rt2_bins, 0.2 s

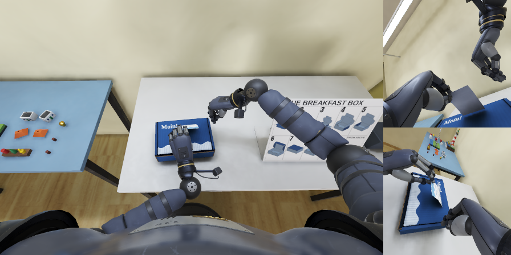R 507 -100 148, -11 4 -99, 44 90 -1, 0, tips 14 57 118, 21 45 123, 4 44 121, -12 51 122, -27 53 110. L 450 31 163, 88 11 -46, -43 -19 -88, 0, tips 16 -44 123, 21 -54 125, 4 -54 125, -12 -50 122, -28 -52 109. Base. Head 0 58. Camera 119 0 726, 52 0 -85, 0 -100 0

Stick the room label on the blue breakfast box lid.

0 128 128 128 128 128 128 254 128 128 128 128 128 128 128 128 128 128 128 128 128 128 128 124 128 120 128 128 128 255 128 128 128 128 128 128 128 128 128 128 128 128 128 128 128 128 128 128 128 128
